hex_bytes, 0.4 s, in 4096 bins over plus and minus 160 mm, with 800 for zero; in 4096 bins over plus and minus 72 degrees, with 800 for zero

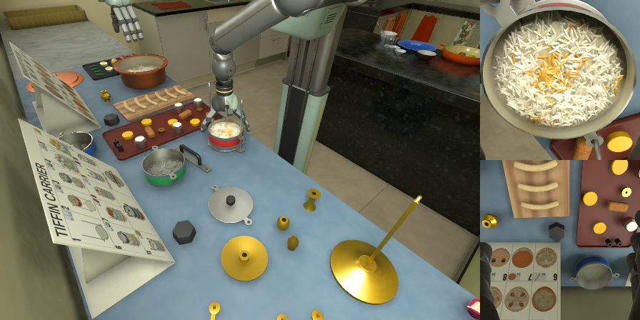R -417 258 985, 0 100 0, 69 0 -72, 126, tips 0 -75 145, 23 74 147, 0 74 147, -23 74 147. L -45 533 780, 0 100 0, -98 0 -18, 126, tips 0 85 139, 23 -84 141, 0 -85 140, -23 -84 140. Base. Camera 1456, 1 67 75, 100 -2 0

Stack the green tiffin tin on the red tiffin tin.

8008008008008008000008008008008008008008008008008008008008147D17388008008000008008008008008008008007FE7F3800800800800800800
